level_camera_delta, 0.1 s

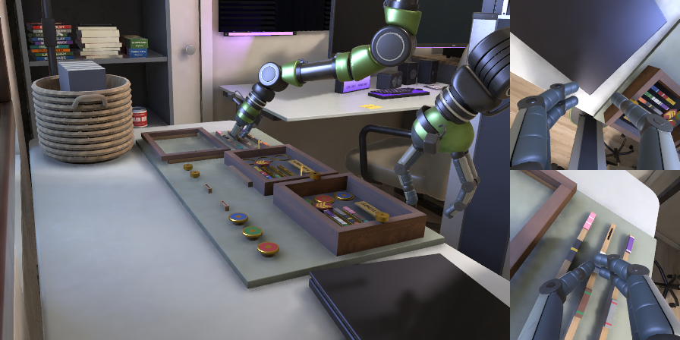R -45 418 1528, -28 76 59, 58 -35 73, 1, tips 0 -9 146, 12 7 146, -12 11 148. L 290 308 741, 0 100 0, -81 0 59, 47, tips 0 32 145, 12 -32 147, -12 -32 147. Base. Camera 1196, 1 33 94, 100 -2 0

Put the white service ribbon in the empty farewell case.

R501480495498500500499t500504498i500499500m500494497 L500500500500500500501t500500500i500500501m500500501 B500500500
